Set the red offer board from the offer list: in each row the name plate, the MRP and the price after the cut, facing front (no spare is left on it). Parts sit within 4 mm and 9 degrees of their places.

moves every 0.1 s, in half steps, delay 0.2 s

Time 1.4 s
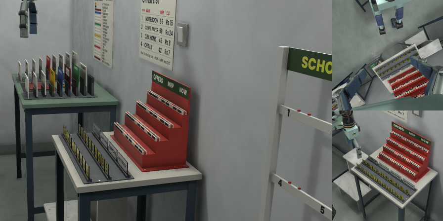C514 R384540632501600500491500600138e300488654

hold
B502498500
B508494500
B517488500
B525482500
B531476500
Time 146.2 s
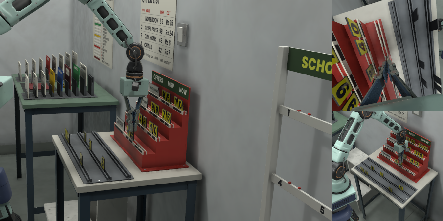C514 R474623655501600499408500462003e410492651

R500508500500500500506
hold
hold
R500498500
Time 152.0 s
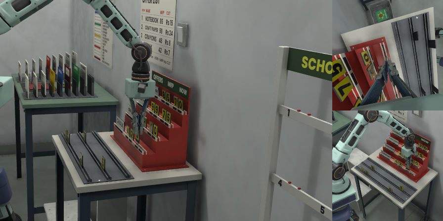C514 R480620637500600499408500462003e415492640

hold
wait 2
R500506500
R500514500499500497500
R500518500
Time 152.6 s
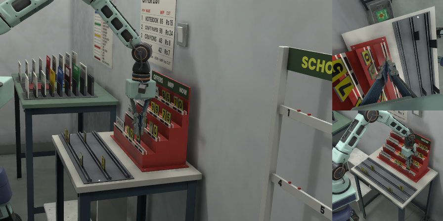C514 R481620637500600499408500462003e415492640

R500518500
R500516500
R500514500500500500510
R500508500500500500506
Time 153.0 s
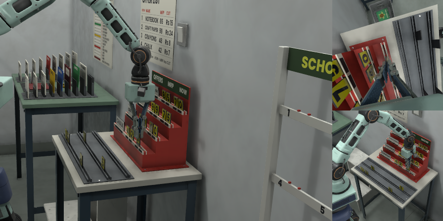C514 R481624637501600499408501462003e416494641

hold
hold
R500498500
R500486500
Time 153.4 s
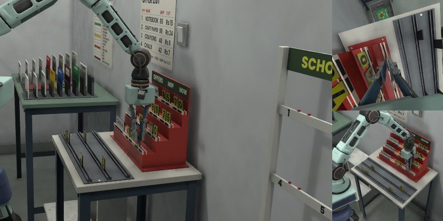C514 R481625637501600499408501462012e417494641

R500474500
R497462498
R491458492
R475466476
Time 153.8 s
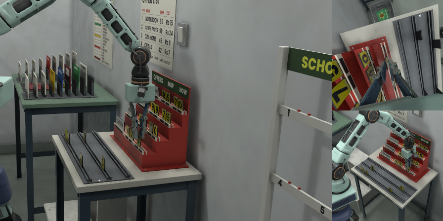C514 R481622637502600499408501462012e414491640

R458484457499500502509
R442502441e481470477
R431516432e485474470
R426526432e491480463
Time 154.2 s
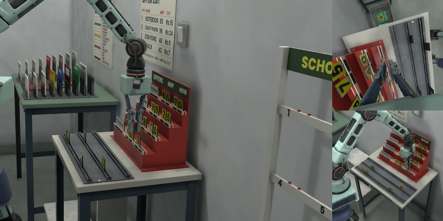C514 R474616630501600499408501462019e410484636

R430534434e498488460
R439542442501500503500e508500463
R449544452
R467536469
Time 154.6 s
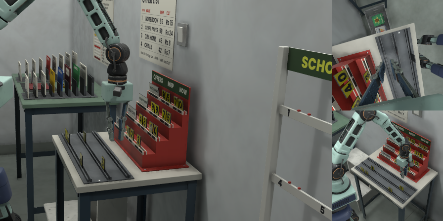C514 R459622615501600499407501462021e409481627

R482528483
R494518494
R498508499
hold
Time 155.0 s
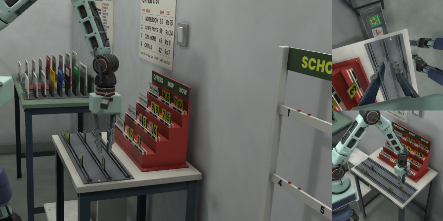C514 R453630609500600499408500462021e412484623

R500500500
hold
hold
R500508500
R499518502
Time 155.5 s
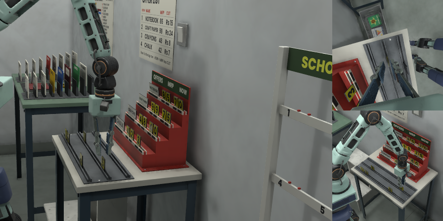C514 R453630609500600499408500462021e412484623

R501530503
R502536501
R500528500
R500516500
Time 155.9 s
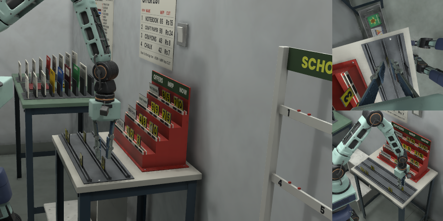C514 R453636609500600499408500462021e416488622

R500508500
hold
hold
R500498500501500498479
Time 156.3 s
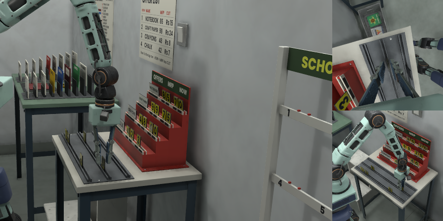C514 R453639609500600499408500462021e417489622

hold
hold
hold
hold
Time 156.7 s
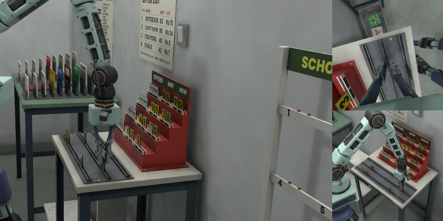C514 R453638609501600499408501462003e417489621

hold
R500498500
R500488500
R502476501
